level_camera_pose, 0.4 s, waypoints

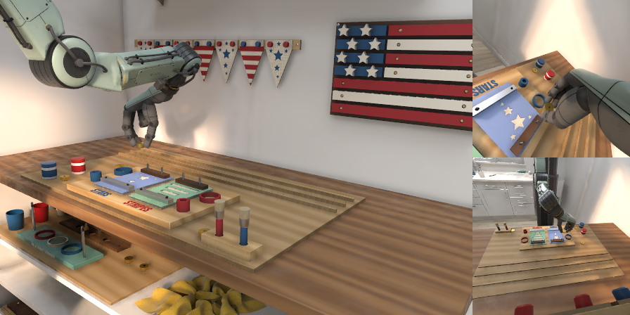R -261 252 1168, -3 100 2, -91 -4 41, 18, tips 20 38 148, 30 75 150, 9 74 149, -13 51 67. Base. Camera 380, 0 24 97, 100 -2 0
R435563542497600502409496541018t500500500i500500500m500500500r500500500 B500500500

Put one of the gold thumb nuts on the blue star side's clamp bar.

R449571534497600500401497510003t500508498i499496499m500495498r500499501
